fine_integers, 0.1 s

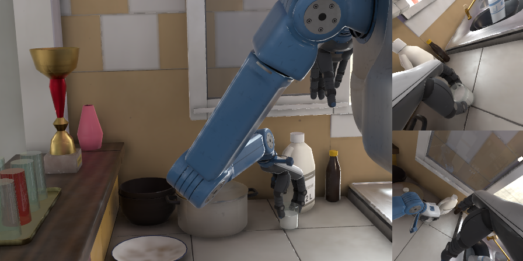R 596 89 440, 0 0 -100, 100 0 0, 136, tips 21 -15 175, 30 148 177, 6 149 178, -18 150 173, -40 147 146. L 710 165 62, 2 -2 -100, -68 74 -3, 51, tips 21 -29 176, 34 -101 178, 9 -101 178, -14 -58 82, -31 -58 74. Camera -966 526 670, 98 -4 -20, -5 -100 -3
59590,8921,44046,-22219,-22204,43,13630,2121,-1550,17527,2994,14846,17698,561,14916,17795,-1781,14970,17269,-3990,14702,14587,70953,16473,6162,-11361,29203,-436,5090,2145,-2891,17642,3357,-10109,17812,906,-10112,17780,-1374,-5799,8187,-3055,-5834,7421

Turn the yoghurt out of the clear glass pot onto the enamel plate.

59570,8925,44054,-22219,-22203,21,13630,2119,-1548,17527,2995,14843,17699,560,14914,17796,-1782,14967,17270,-3990,14700,14588,70972,16513,6323,-11362,29200,-423,3593,2433,-5871,16922,3155,-8558,17485,880,-8679,17352,-1474,-5999,7987,-3056,-5888,7231
